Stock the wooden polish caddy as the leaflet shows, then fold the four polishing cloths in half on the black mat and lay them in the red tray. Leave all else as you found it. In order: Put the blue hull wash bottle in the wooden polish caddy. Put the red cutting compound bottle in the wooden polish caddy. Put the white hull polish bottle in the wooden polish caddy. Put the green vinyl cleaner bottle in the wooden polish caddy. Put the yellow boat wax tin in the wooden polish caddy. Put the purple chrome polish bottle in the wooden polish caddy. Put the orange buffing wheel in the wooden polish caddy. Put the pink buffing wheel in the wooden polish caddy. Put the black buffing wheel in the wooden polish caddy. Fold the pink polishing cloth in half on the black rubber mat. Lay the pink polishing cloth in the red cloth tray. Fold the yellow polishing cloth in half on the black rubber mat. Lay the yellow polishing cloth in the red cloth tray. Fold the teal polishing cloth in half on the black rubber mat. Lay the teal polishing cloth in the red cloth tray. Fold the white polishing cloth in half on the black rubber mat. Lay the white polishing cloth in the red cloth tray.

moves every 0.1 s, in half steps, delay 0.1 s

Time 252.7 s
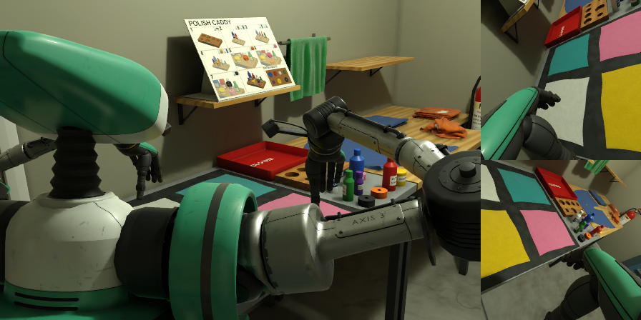C518 R540594468500600500519500598096t515488623i521606624m504606625r487607622l472604602e565554364 L442598505500600500483500401096t515512623i521394624m504394625r487393622l472396602e357578467

hold
R500494498 L500494498
R500482498e506500501 L500482498e508502499
R500466498502500500500e511494504 L500466498502500500500e511498494
R500454498e511484504 L500454498e512484488
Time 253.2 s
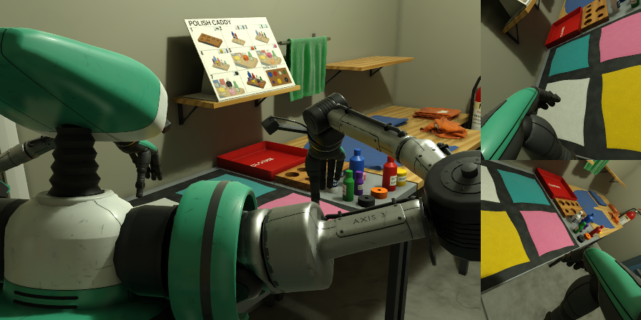C518 R540590468500600501519499598096t515488623i521606624m504606625r487607622l472604602e566554365 L442594505500600500483500401096t515512623i521394624m504394625r487393622l472396602e359577467

R499448496e509478506 L499448496e512476488
R500446498e507472507 L500444498e514472489
R500454500e502462502 L500452500e510470488
R500458500e499452496 L500458500e508468486
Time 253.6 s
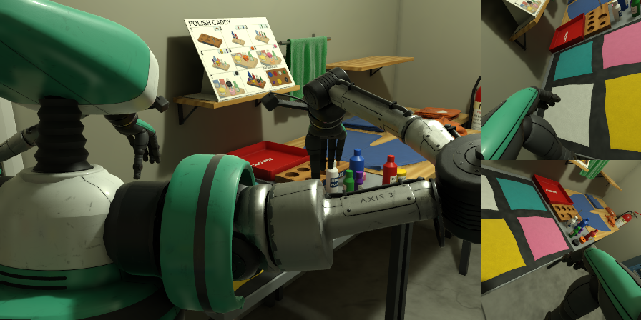C518 R540580467500600501519499598096t515488623i521606624m504606625r487607622l472604602e568550366 L442584504500600501483501401096t515512623i521394624m504394625r488393622l472396602e361573465

R500456500e497442494 L500458500e508468486
R500456500e495436493 L500456500e508466486
R500458500e493434493 L500458500e506466489
R500462500e495442495 L500462502e506470489
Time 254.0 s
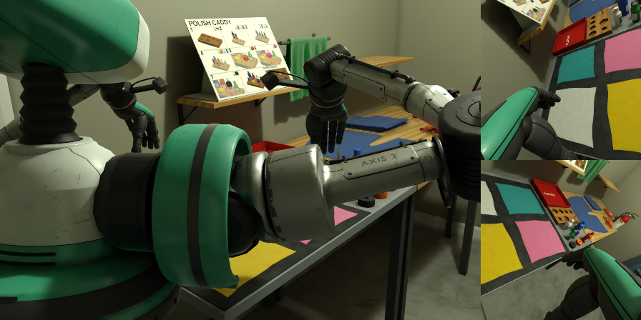C518 R540570467500600501519499598096t515488623i521606624m504606625r487607622l472604602e567537365 L442575504500600500483500401096t515512623i521394624m504394625r487393622l472396602e363566462

R498462502e495444497 L502462502e506470489
R500460502e495442497 L502462500e508470488
R500460500e493440497 L500460500e508472488
R500460500e493442497 L500460500e510474488
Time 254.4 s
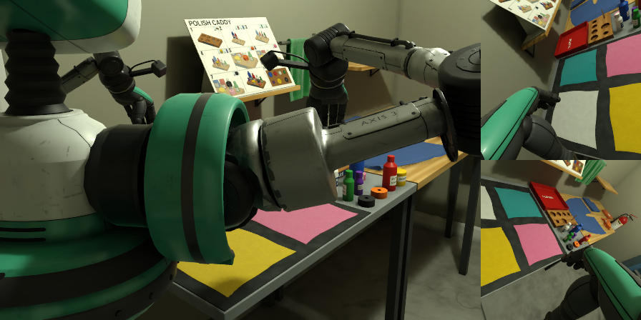C518 R540561468500600501519499598096t515488623i521606624m504606625r487607622l472604602e565521364 L442565504500600500483500401096t515512623i521394624m504394625r487393622l472396602e365557459

R500468502e496446499 L500468502e510478488
R500480502500500500500e498460500 L500480502e508490488
R500494502e500482502 L500494502e509506494
Re500500502
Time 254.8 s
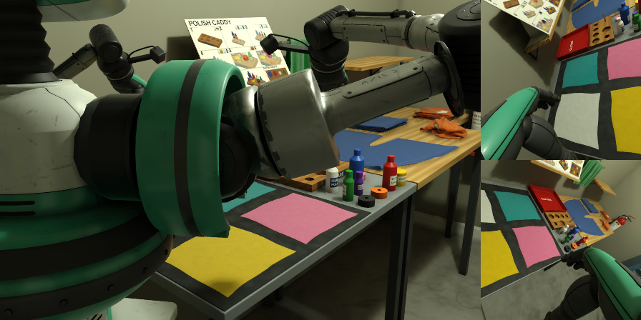C518 R540556468500600501519499598096t515488623i521606624m504606625r487607622l472604602e565512363 L442561505500600500483500401096t515512623i521394624m504394625r487393622l472396602e367555457

hold
R500496500500500500500 L500496500500500500500
hold
E498502
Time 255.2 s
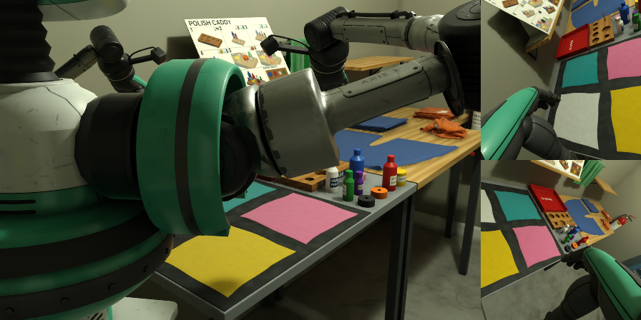C518 R540557468500600500519500598096t515488623i521606624m504606625r487607622l472604602e565513364 L442561505500600500483500401096t515512623i521394624m504394625r487393622l472396602e368556457

E482516
E452542
E418573
E392596
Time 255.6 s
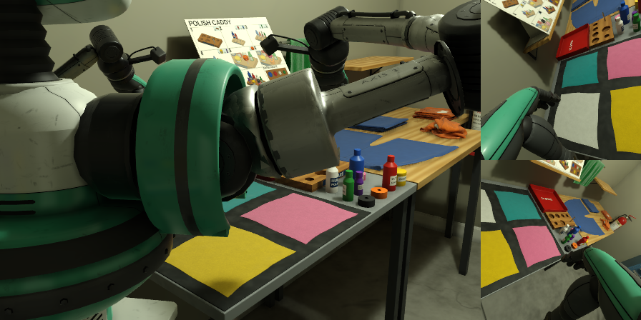C518 R540557468500600500519500598096t515488623i521606624m504606625r487607622l472604602e565513364 L442561505500600500483500401096t515512623i521394624m504394625r488393622l472396602e368555457

E382606
E391598
E417574
R500498500 E451543
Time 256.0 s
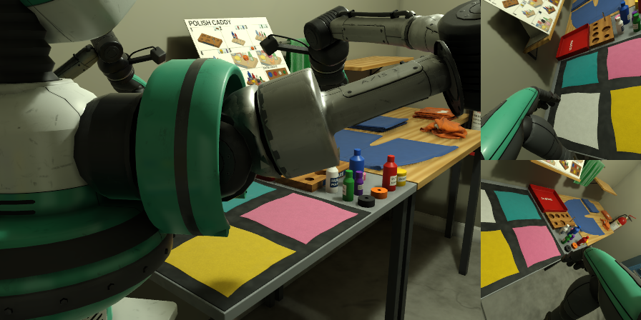C518 R540556468500600500519500598096t515488623i521606624m504606625r487607622l472604602e565513364 L442561505500600500483500401096t515512623i521394624m504394625r488393622l472396602e368555457

hold
hold
hold
hold
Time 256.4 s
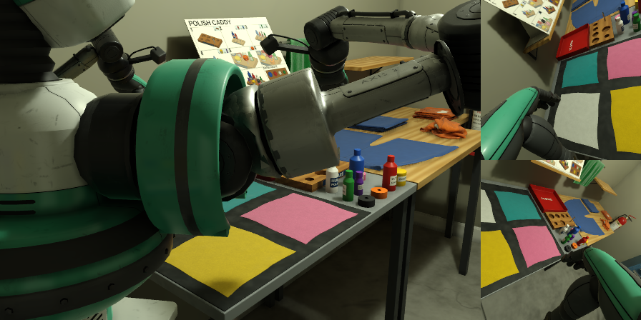C518 R540556468500600500519500598096t515488623i521606624m504606625r487607622l472604602e565513364 L442561505500600500483500401096t515512623i521394624m504394625r488393622l472396602e368555457

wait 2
B500499500
B499495500
L500498500 B498488500
B497481500
B495474500
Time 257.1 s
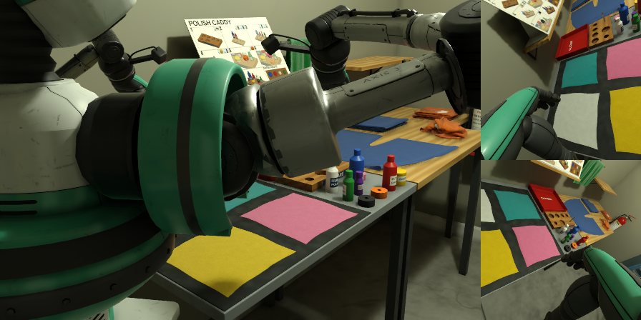C518 R542556467500600500519500598096t515488623i521606624m504606625r487607622l472604602e569513362 L444561504500600500483500401096t515512623i521394624m504394625r487393622l472396602e372555456

B494467500
B493462500
B493458500
B492454501
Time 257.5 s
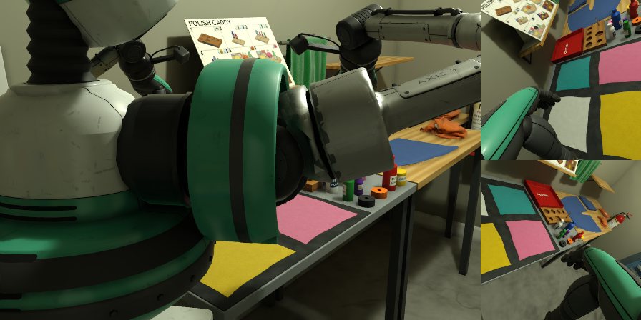C518 R557556462500600500519500598096t515488623i521606624m504606625r487607622l472604602e584513356 L459561498500600500483500401096t515512623i521394624m504394625r488393622l472396602e387555450

B492451501
B491450500
B491449500
B491449500
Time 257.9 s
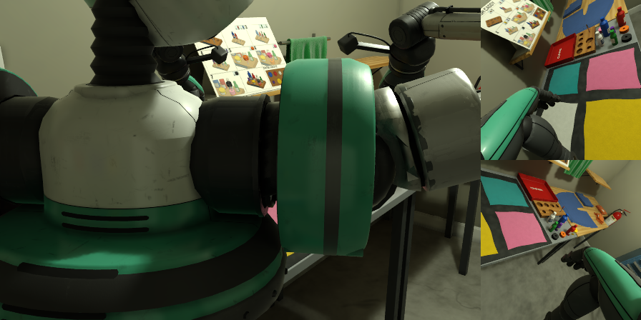C518 R577556455500600500519500598096t515488623i521606624m504606625r487607622l472604602e604513349 L479561491500600500483500401096t515512623i521394624m504394625r488393622l472396602e407555442

B492450500
B492453500
B492456501
B493460500
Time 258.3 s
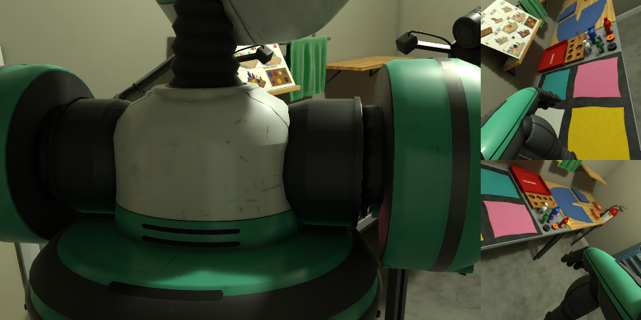C518 R597556447500600500518500598096t515488623i521606624m504606625r487607622l472604602e624513342 L499561484500600500483500401096t515512623i521394624m504394625r488393622l472396602e427555435

B494466500
B495472500
B496478500
B498484500
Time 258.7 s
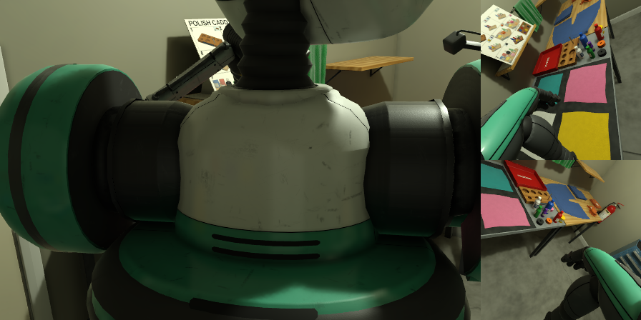C518 R610556442500600500518500598096t515488623i521606624m504606625r487607622l472604602e636513338 L513561479499600500483500401096t515512623i521394624m504394625r488393622l472396602e439555431

B499492500
B500496501
B502495504
B506491509
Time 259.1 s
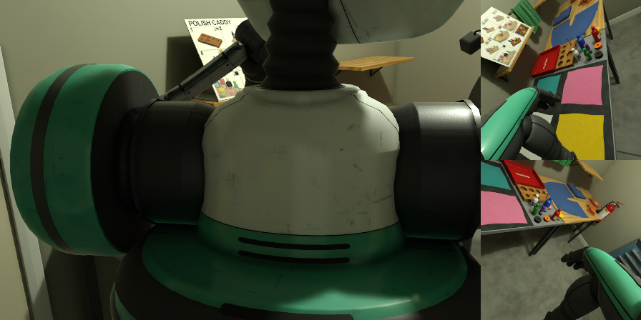C518 R614556441500600500518500598096t515488623i521606624m504606625r487607622l472604602e638513337 L516561478499600500483500401096t515512623i521394624m504394625r488393622l472396602e441555430

B509485513
B512479517
B515474521
B518470526
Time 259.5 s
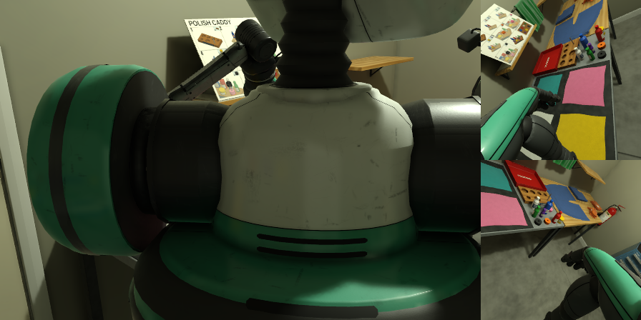C518 R616556449500600500514499599096t515488623i521606624m504606625r487607622l472604602e648513347 L517561481500600500488500401096t515512623i521394624m504394625r488393622l472396602e446555430

B520466530
B523462533
B526458536
B528454540
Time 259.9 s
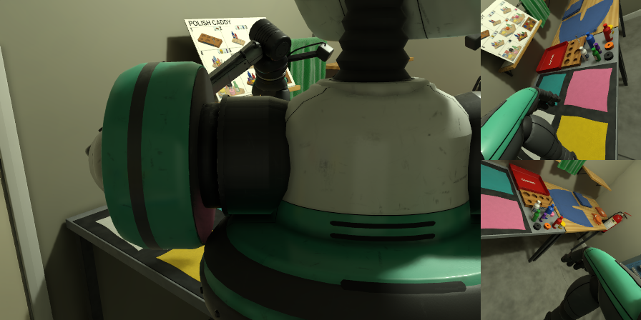C518 R623556464500600501505499600096t515488623i521606624m504606625r487607622l472604602e665513367 L521561487500600500497500400096t515512623i521394624m504394625r488393622l472396602e456555430

B530450543
B532447546
B535445548
B536443550
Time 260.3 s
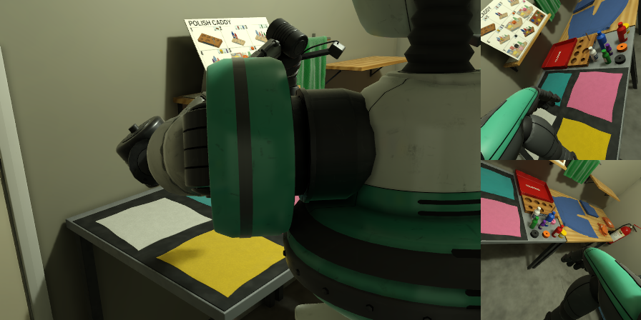C518 R630556487500600500492500600096t515488623i521606624m504606625r487607622l472604602e685513398 L526561496500600500510500400096t515512623i521394624m504394625r488393622l472396602e469555431

B537441552
B538439553
B540438554
B540437555
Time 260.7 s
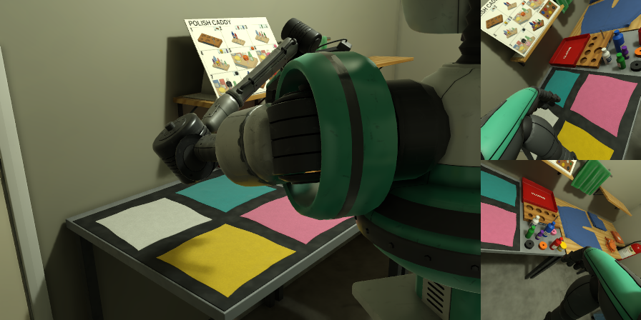C518 R634556516500600500476500597096t515488623i521606624m504606625r487607622l472604602e702513437 L530561509500600500525500403096t515512623i521394624m504394625r488393622l472396602e484555436

B540437556
B540437555
B539437555
B538438554
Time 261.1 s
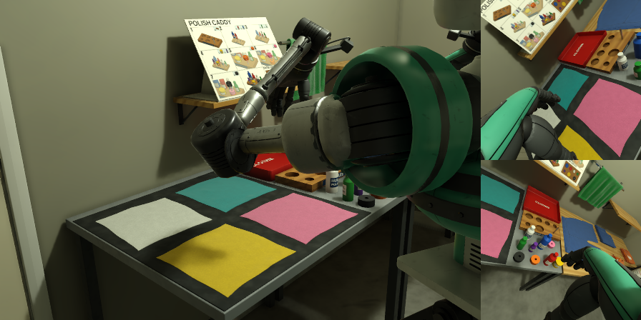C518 R634556547500600500460500592096t515488623i521606624m504606625r487607622l472604602e714513480 L532561523500600500541500409096t515512623i521394624m504394625r488393622l472396602e499555442

B538439553
B537441551
B535443549
B534446547
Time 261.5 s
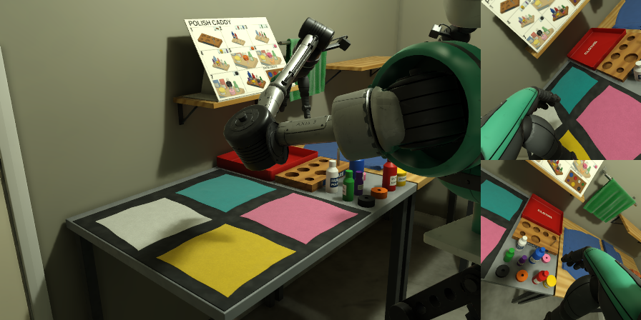C518 R629556575500600500447500585096t515488623i521606624m504606625r487607622l472604602e718513521 L532561536500600500555500416096t515512623i521394624m504394625r488393622l472396602e512555451

B532449545
B530452542
B527455539
B525459535
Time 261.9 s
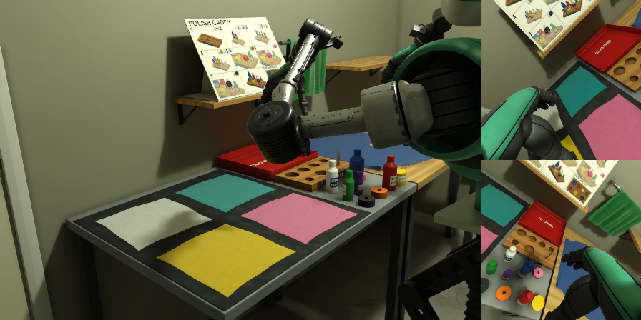C518 R621556599500600500436500577096t515488623i521606624m504606625r487607622l472604602e717513555 L530561546500600500565500424096t515512623i521394624m504394625r488393622l472396602e521555459

B522463532
B519467528
B517472524
B514477520
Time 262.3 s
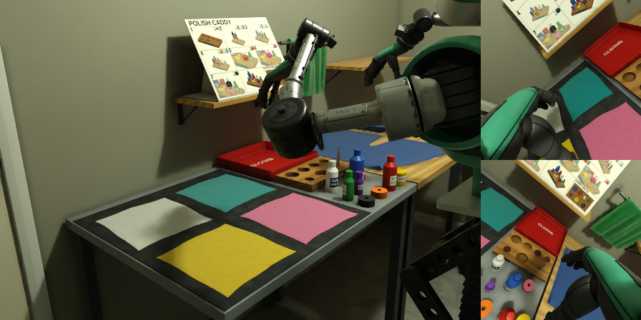C518 R614557614500600500429500571096t515488623i521606624m504606625r487607622l472604602e714513578 L528561554500600500572500431096t515512623i521394624m504394625r488393622l472396602e527555466

B511482516
B507487512
B504492507
hold
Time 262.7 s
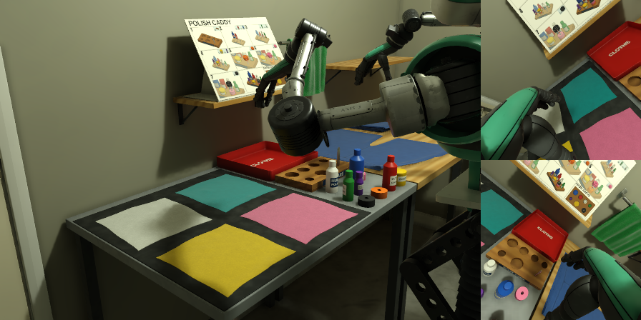C518 R610557621500600500426500568096t515488623i521606624m504606625r487607622l472604602e712513587 L527561557500600499575500434096t515512623i521394624m504394625r488393622l472396602e528555468

hold
hold
hold
hold
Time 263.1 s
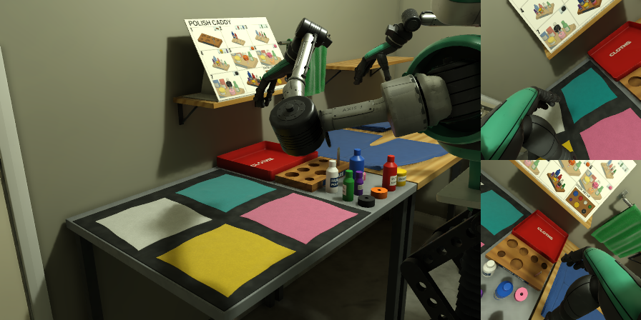C518 R609556621500600500426500567096t515488623i521606624m504606625r487607622l472604602e712513588 L527561556500600500575500434096t515512623i521394624m504394625r487393622l472396602e529555469

hold
hold
hold
hold
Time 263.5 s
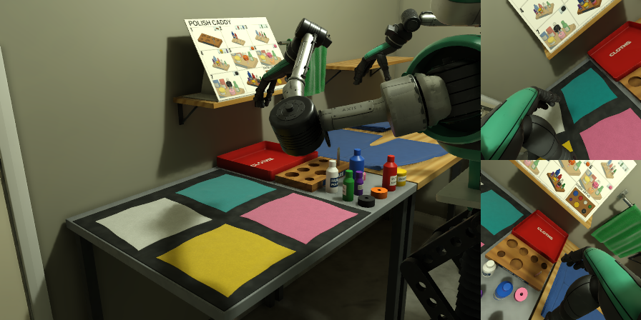C518 R610556621500600500426500567096t515488623i521606624m504606625r487607622l472604602e712513588 L527561557500600500575500434096t515512623i521394624m504394625r488393622l472396602e529555469

E511494
E535481
E563464
E581454
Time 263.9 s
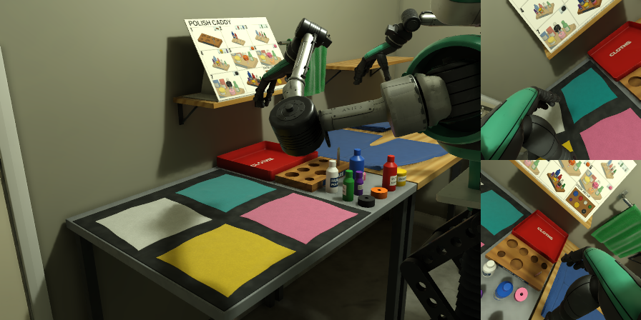C518 R609556621500600500426500567096t515488623i521606624m504606625r487607622l472604602e712513588 L527561557500600500575500434096t515512623i521394624m504394625r488393622l472396602e529555469

E579455
E555468
hold
hold
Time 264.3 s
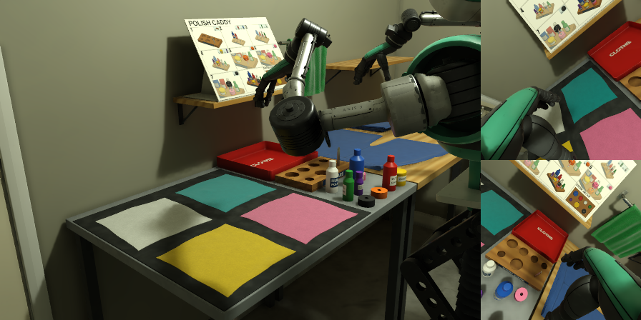C518 R609556621500600500426500567096t515488623i521606624m504606625r487607622l472604602e712513588 L527561557500600500575500434096t515512623i521394624m504394625r487393622l472396602e529555469

hold
hold
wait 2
R498506499500498500500r500499500l500499500
R496512495500496500500t500502501i500498501m500497500r500497500l500498501
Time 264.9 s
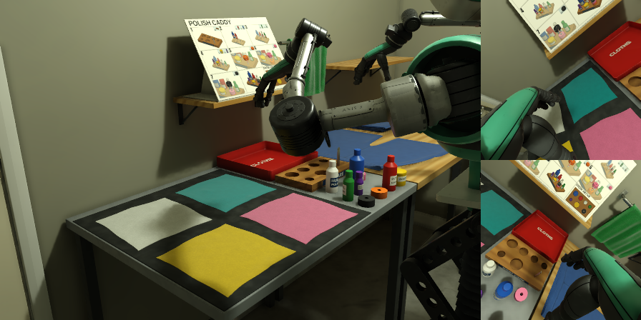C518 R609556621500600500426500567096t515488623i521606624m504606625r487607622l472604602e712513588 L527561557500600500575500434096t515512623i521394624m504394625r487393622l472396602e529555469

R491524492500494500500t500503501m500499500r500496500l500498501
R487534490500492500500t500508502i500496501m500498500r500495500l500497502
R484544488500488500500t500504501m500496500l500498501
R483550485500486500500t500505500i500494500m500492500r500495500l500497502
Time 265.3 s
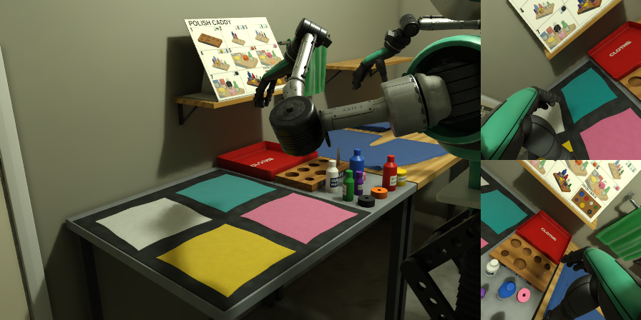C518 R607562619500600500422500563095t515493625i521602625m504604625r488602622l472602604e710514589 L527561557500600500575500434096t515512623i521394624m504394625r487393622l472396602e529555469

R483552485500486500500t500503500i500495500m500495500r500495500l500496502
R481552484500486500500t500506500i500493500m500494500r500495500l500495502
R481552484500486500500t500504500i500495500m500495500r500495500l500496502
R481552484500486500500t500506500i500493500m500493500r500495500l500496502
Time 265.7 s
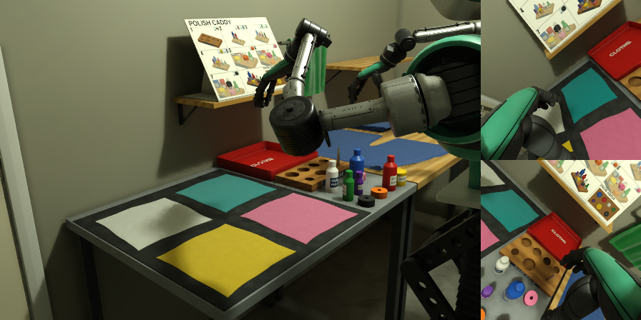C518 R603574616500600500416500554082t515499625i521595625m504597625r488596622l472595607e707513591 L527561557500600500575500434096t515512623i521394624m504394625r488393622l472396602e529555469

R481552484499488502500t500503500r500495500l500494502
R481552484499488502500t500505500i500495500m500493500r500493500l501496502
R483552485500486500500t500509500i500495500r500495500l501496501
R484550488500488500500t500510500i500495500m500495500r500495500l500494500
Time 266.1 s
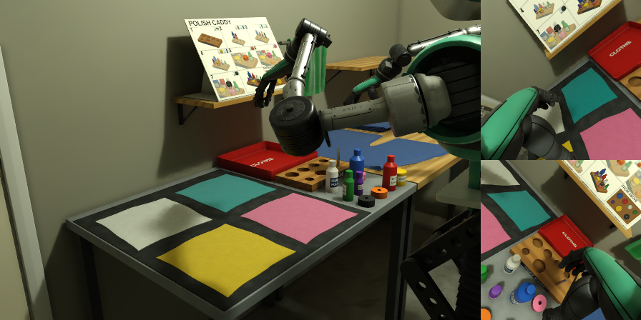C518 R599585613500600500411500546069t515504625i521588625m504589625r488588622l472590609e701512594 L527561557500600500575500434096t515512623i521394624m504394625r488393622l472396602e529555469

R487546490502490501500t500503500i500495500m500495500r500495500l500497500
R491544492501492503500t500502500i500495500m500495500r500495500l499499499
R496540495499496502500t500499500i500499500m499500500r500496500l500499500
R499536497t500505500i500498500m500499500
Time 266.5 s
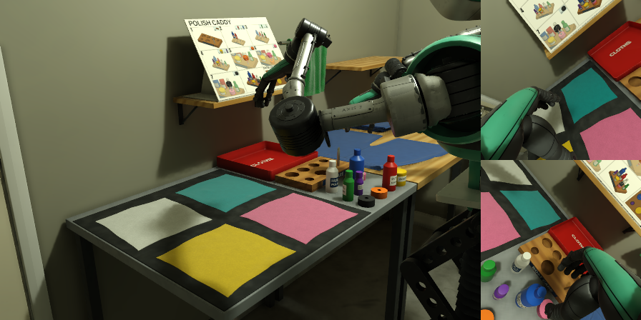C518 R597596611500600500408500539057t515511625i521582625m504583625r488582622l472585609e696513596 L527561557500600500575500434096t515512623i521394624m504394625r487393622l472396602e529555469

R500532500t500500499m500498500l500498500
R500526500t500501500i500498500m500499500
R500518500t500506500i500495500m500497500
R500510500t500501500i501500500m500499500
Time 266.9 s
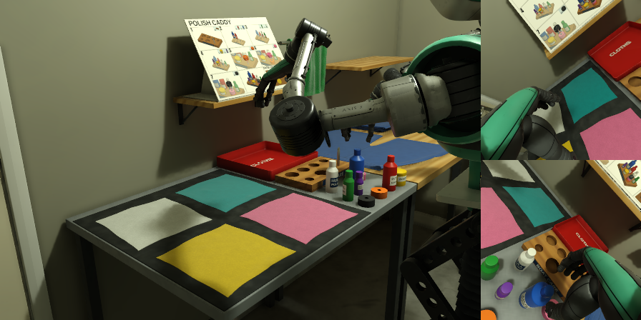C518 R597602611500600500408500539054t515512624i521580625m504582625r488581622l472583609e694514597 L527561557500600500575500434096t515512623i521394624m504394625r487393622l472396602e529555469

R500504500i500501500
R500500500
hold
hold
